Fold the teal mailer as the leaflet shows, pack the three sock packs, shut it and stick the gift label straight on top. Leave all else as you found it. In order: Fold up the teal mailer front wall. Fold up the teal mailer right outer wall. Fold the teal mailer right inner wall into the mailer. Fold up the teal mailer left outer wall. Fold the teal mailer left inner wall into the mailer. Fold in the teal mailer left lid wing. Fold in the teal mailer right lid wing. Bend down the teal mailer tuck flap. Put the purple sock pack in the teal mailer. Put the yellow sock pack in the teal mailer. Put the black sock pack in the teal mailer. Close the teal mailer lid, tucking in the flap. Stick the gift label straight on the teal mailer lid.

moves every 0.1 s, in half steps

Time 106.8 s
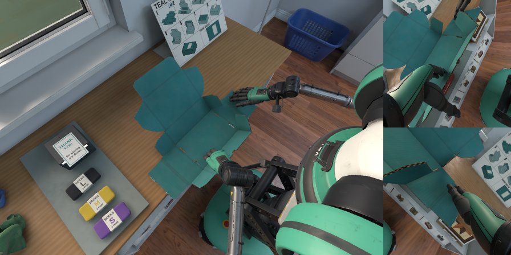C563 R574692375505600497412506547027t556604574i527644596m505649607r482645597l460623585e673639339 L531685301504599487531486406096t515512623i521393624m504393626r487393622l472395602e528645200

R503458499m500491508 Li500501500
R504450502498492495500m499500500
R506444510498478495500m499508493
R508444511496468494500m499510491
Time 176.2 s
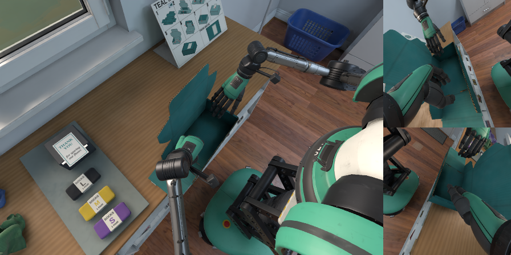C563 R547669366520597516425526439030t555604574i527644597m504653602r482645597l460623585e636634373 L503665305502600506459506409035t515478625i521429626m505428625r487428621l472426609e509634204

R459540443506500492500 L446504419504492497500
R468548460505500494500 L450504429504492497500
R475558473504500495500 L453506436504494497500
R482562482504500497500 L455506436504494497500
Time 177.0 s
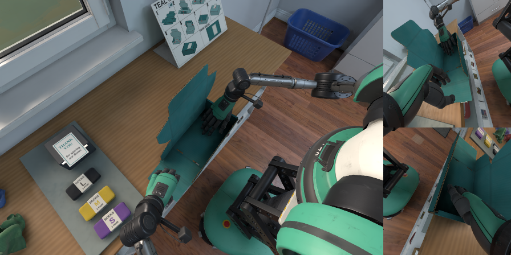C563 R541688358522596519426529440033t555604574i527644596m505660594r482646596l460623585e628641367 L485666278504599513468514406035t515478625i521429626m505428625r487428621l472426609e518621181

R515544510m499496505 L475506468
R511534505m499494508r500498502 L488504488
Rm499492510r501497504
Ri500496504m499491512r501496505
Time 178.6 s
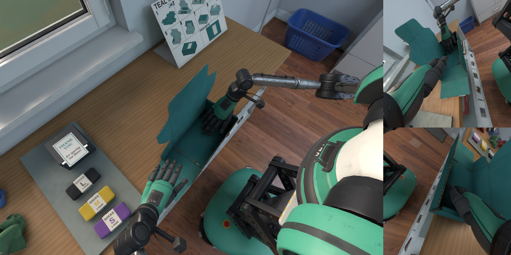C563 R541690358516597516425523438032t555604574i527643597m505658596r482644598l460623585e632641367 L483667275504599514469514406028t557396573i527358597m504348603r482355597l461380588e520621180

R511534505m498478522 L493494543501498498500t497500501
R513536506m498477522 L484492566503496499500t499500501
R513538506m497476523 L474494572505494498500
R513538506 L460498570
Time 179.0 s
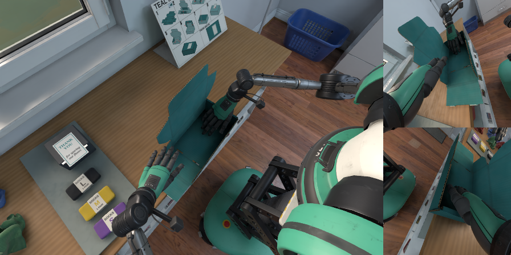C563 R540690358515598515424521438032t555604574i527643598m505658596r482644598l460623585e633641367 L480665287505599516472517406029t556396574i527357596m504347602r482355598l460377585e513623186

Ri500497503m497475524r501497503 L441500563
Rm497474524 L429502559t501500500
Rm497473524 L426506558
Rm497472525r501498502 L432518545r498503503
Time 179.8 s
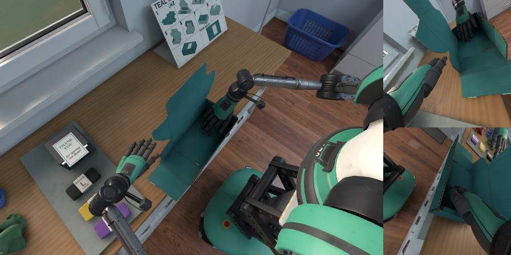C563 R540690358514598515424520438031t555604574i526642598m504657597r482643599l460623585e633641367 L459679297505598517472518406029t556396574i527357596m504346601r482356598l460377585e504633208

Ri501498502 L494572499r500498499
L505568507t499499500
Ri501499502 L512564512t501500500
Rr502499501 L527550504t500500499r501500499
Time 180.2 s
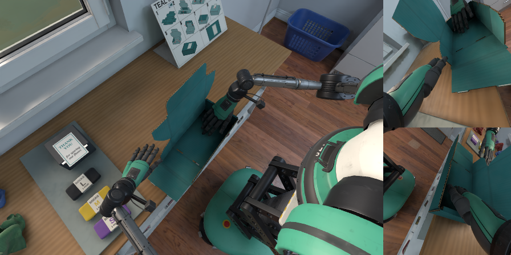C563 R540690358514598515424520438031t555604574i527642598m505657597r482643599l460623585e633641367 L460691298505598517472517406029t556396575i527357596m504347602r482355597l460377585e507637212

Ri500500501 L554526488500498500500t501500500r500499498
Rm497469525 L575508474500494500500t499500500
R514536507 L584500469500494500500i500499500r500499498
L582500477500494500500r500498497
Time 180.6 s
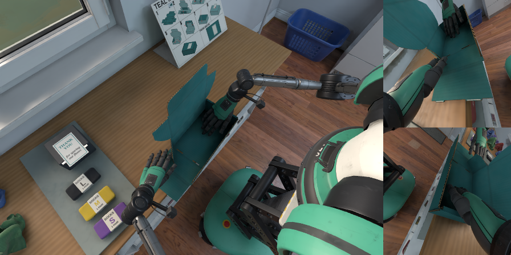C563 R540690358514598515424520438031t555604574i527643598m505657597r483643599l460623585e633641367 L474694294504599517475517405030t555396574i525356596m504347602r482357600l460377585e514637200

Ri501500500m497470525r501499501 L577500492501494498500i502500501
Rm497471525 L571500510501492498500r500497497
Ri500500499r500500501 L566500525500492500500i503500500
L558500541500492500500i502500500m501499499
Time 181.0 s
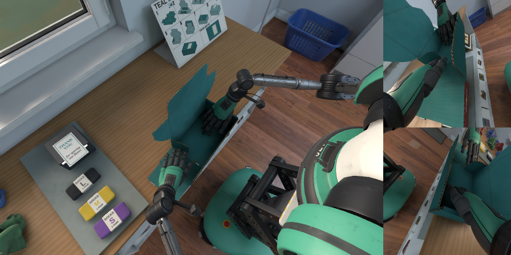C563 R540690358514598515424520438031t555604574i527643598m504657597r483644598l460623585e633641367 L491694295503598517481517403029t555396574i527356597m503347603r482355598l460377585e520635192

Ri500500499r500500501 L548500563500492500500i500500499m502499498r500498497
Ri501501498r500501499 L528500553501492498500i499500500r500499499
L498500504m501498498r500500499
Ri501501497r500502498 L475502455m500499500r500501500
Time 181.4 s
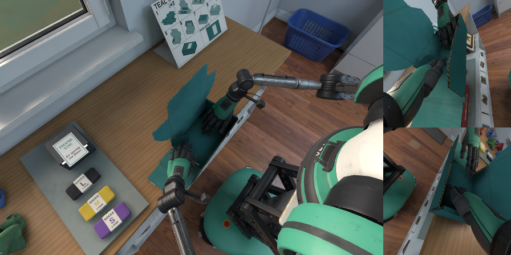C563 R540690358514598515424520438031t555604574i527643598m504657597r482645598l460623585e633641367 L495694300502598518486518403030t555396574i527356597m505345600r483355597l460377585e522639195

Ri501501497r500501499 L463504434m500501501
Ri501501497 L461504433498500499500
Ri501502496r500501499 L458504431
Ri501503495 L456504430
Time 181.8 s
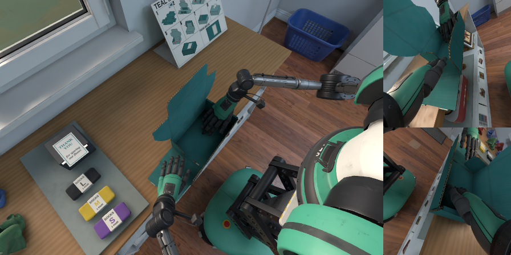C563 R540690358514598515424520438032t555604574i526643598m504657597r482646597l460623585e633641367 L489694287502598518486518403030t555396574i527356597m505347602r483356597l460377585e522631186

Ri501503494 L454504429
Ri501504493 L461504443
Ri502504492 L476504471
Ri502504492
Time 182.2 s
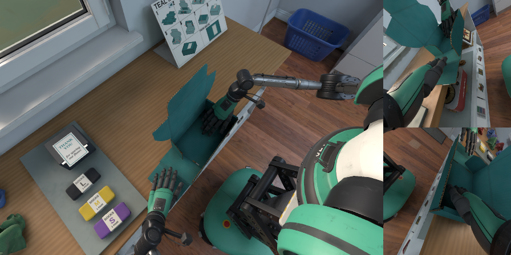C563 R540690358514598515424520438033t555604574i528646594m504658596r482647596l460623585e633641367 L482694276503598518486518403030t555396574i527356597m505347602r483356597l460377585e523626182

Ri501504493
Ri499501499
Ri499499501 L505502489
L520502463
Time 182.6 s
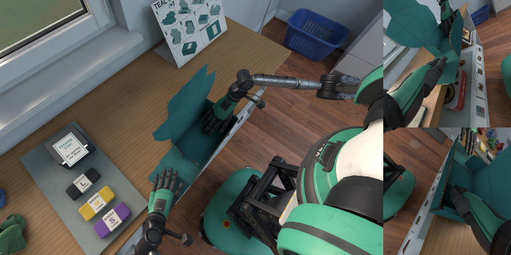C563 R540690358514598515424520438033t555604574i527646594m504658596r482647596l460623585e633641367 L483694274502598518486518403030t555396574i527356597m505347602r483356597l460377585e523626181

Ri500499502 L536502444500498500500
Ri500498503 L544500441
L554500444498496499500
L568502446498494499500
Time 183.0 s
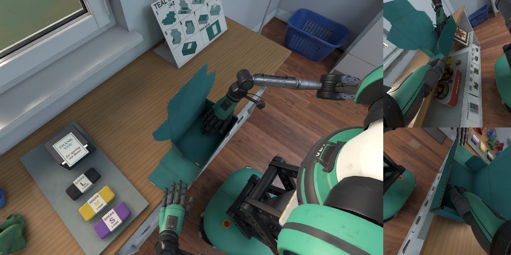C563 R540690358514598515424520438033t555604574i527645596m504658596r482647596l460623585e633641367 L494694262502598518488518402030t555396574i527356597m505347602r483356597l460377585e534620172

Ri499497503 L580504449498492499500
Ri499497503 L586504455498490499500e618488476
Ri499497502 L584502482498492499500e619510497
Ri500499500m498469526 L574502535e572526512
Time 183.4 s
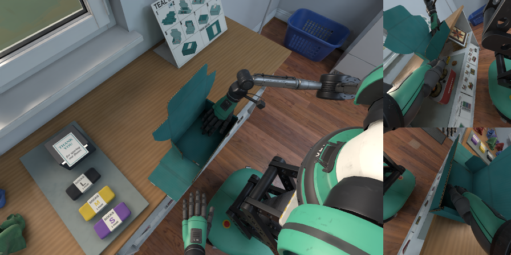C563 R541690358514598515424520438032t555604574i526643597m503658596r482647596l460623585e633641367 L512695255501598518493518402030t555396574i527356597m505347602r483356597l460377585e557618168

L540500574498508499500e491536520
Ri500499501 L483502578498522499500
Rm499470526 L437502567501532498500
Rm499470526 L413502565501534498500
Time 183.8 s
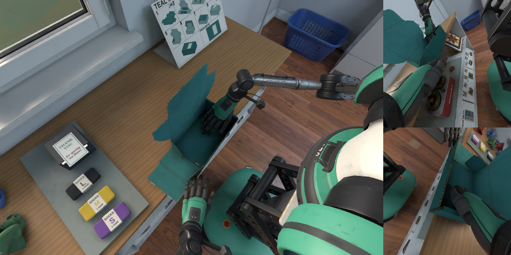C563 R540690358514598515424520438032t555604574i527643596m504658596r482647596l460623585e633641367 L508695270504598517477517404030t555396574i527356597m505347602r484356598l460377585e546626173

L417502567501534498500r499501502
Ri500499502 L436502569503530499500
L458504573505528498500r498499500
L473504580505528498500m498499499r500499499
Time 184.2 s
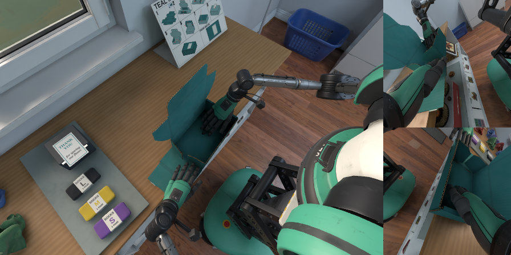C563 R540690358514598515424520438032t555604574i527644597m504658596r482647596l460623585e633641367 L496696284508598518457519412029t555396574i527356597m506348603r482355598l460377585e527635187

Ri500499501 L483504583504526497500m498499499
L492506578504522497500m498499499
L501506572504516497500i500499499l500499499
L505508569505514498500m500499500
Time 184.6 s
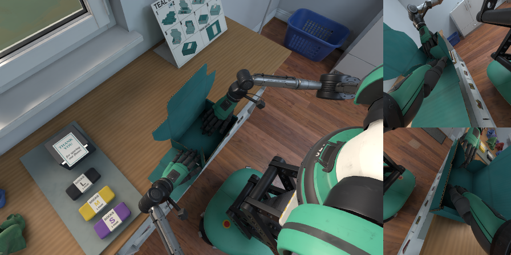C563 R540690358514598515424520438032t555604574i527644596m504658596r482647596l460623585e633641367 L496696297513597519445523419029t555396574i526357597m504347602r487355597l461377586e519642203

L509508573505508498500i501499498m501500500l499499499
L522512579504504495500r496501500
L528510567504500495500i501500499r499500500l499499499
L518506537t501500500
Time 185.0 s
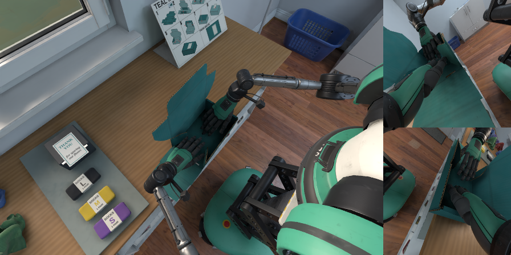C563 R540690358514598515424520438032t555604574i527644596m505658596r482647596l460623585e633641367 L500698312516596522443527423030t555396574i527356596m504347602r482355597l460376585e518647215

Ri499499502 Li500501501
L496502503t500499500
Lt501500500
hold
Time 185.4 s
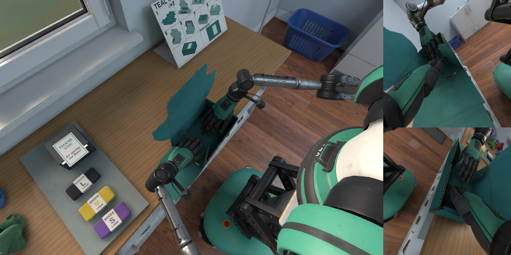C563 R540690358514598515424520438032t555604574i527644597m504658596r482647596l460623585e633641367 L500698313516596522443527423029t555396574i527357597m504347602r482355597l460376585e518647216

Ri499498502 Ll500500499
L488502488t502501500l500500498
L468500460497498501500l500500498
Ri499499501 L451498435496496503500l499500498
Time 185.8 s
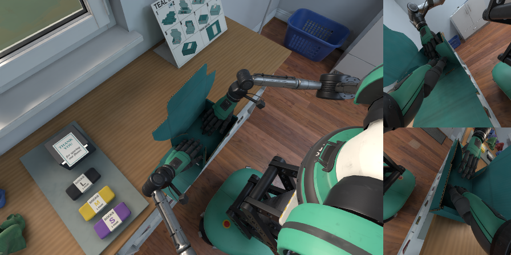C563 R540690358514598515424520438032t555604574i527644597m504658596r482647596l460623585e633641367 L497698307515596522443526422029t556396575i527357597m504347602r482355597l461378586e518646213

L445496425495496502500l499499496
L449496420496490500500t500499500i500500501l499498495
L458498416497480501500i500499500l499497496
L473500412498470499500l500500501
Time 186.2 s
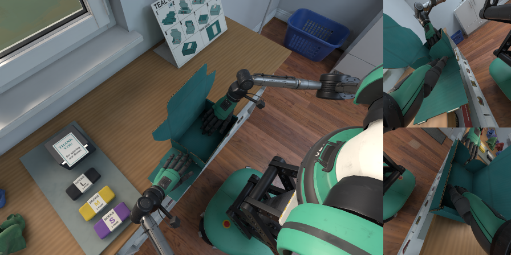C563 R540690358514598515424520438032t555604574i527644597m504658596r482647596l460623585e633641367 L488697290511597521452524416030t557396574i527356597m505347602r482355597l459375582e519641201

Ri500499501 L488500419498466499500t500501500
L510502429498464499500t501500500i500499498
L537504440500462500500t499500500
L563504446500462500500
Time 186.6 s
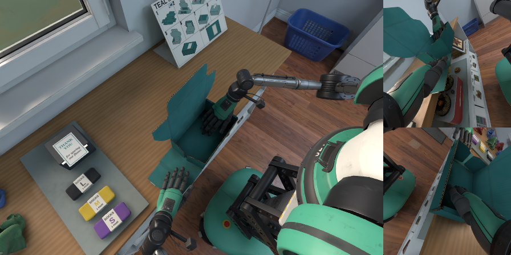C563 R540690358514598515424520438032t555604574i527644597m504658596r482647596l460623585e633641367 L490697277507597524472525407030t557397574i526357598m505347602r482355597l460377585e530634184

L581502446498462499500i500499498
L589502443498464499500i500499498
L595504441498466499500i500499498
Ri499498502m499471526 L578506453498474499500
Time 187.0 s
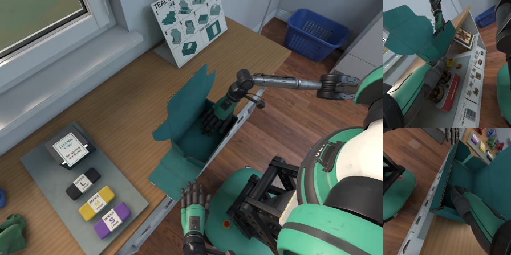C563 R540690358514598515424520438032t555604574i527644596m504658596r482647596l460623585e633641367 L511697264500597525500525403028t555396574i526359600m505347602r482355597l460377585e555624171

L542504478
hold
Rm499470526
hold
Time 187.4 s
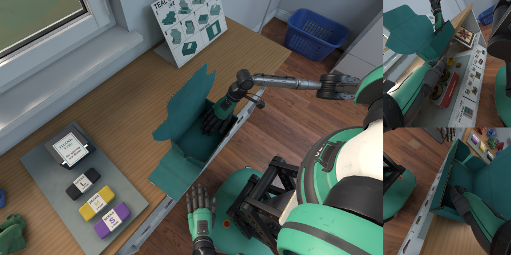C563 R540690358514598515424520438032t555604574i527644596m505658596r482647595l460623585e633641367 L514698262499597524502524403028t555396574i526359600m505347602r482355597l460377585e562621170

L499502502500500500500
L499504502
Ri500498503 L505526504504492500500
L510552507507486499500
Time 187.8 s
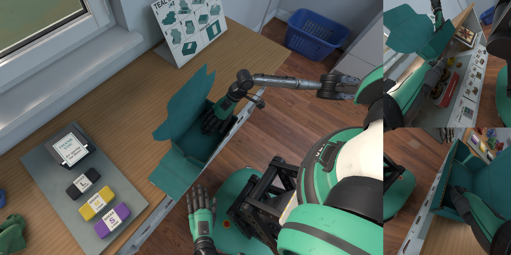C563 R540690358514598515424520438032t555604574i527644597m504658596r482647595l460623585e633641367 L515701262498596526506526404028t555396574i526359600m505347602r482355597l460377585e563622171

L514562509511482501500
L510556511513480502500
Ri499499501 L488536530508484506500
L461516550504492511500
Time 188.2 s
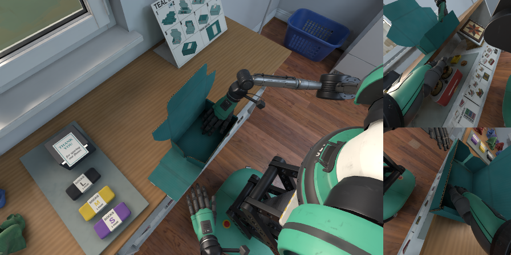C563 R540690358514598515424520438032t555604574i527644597m504658596r482647595l460623585e633641367 L515710267492594532516533407028t555396574i526359600m505347602r482355597l460377585e572629177

L460484543501494516500
Ri500498502 L478462518498494519500
L485460504497500521500
L477472502499512521500
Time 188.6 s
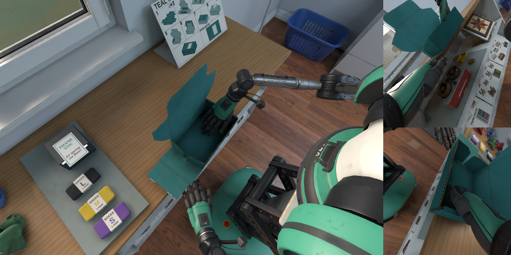C563 R540690358514598515424520438032t555604574i527644597m504658596r482647595l460623585e633641367 L510705270479593531512534407027t555396574i526359600m505348604r482355598l460377585e571630178

L471482506499518520500
L468486507500520518500m498497497
L471484510501520516500
L477480511502522514500m497497496
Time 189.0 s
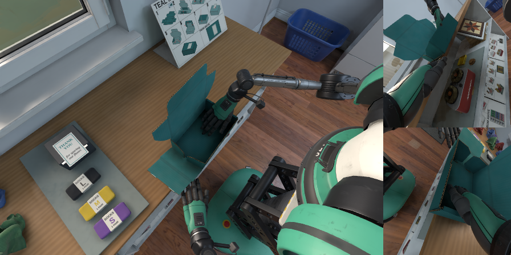C563 R540690358514598515424520438032t555604574i527643597m504657596r482647595l460623585e633641367 L504701271472589535494534406028t555396574i526359600m505348604r482355597l460377585e565631177

L480476515501522512500
L481474517502522510500
L490472526502522501500m499496495
L501472534498522490500
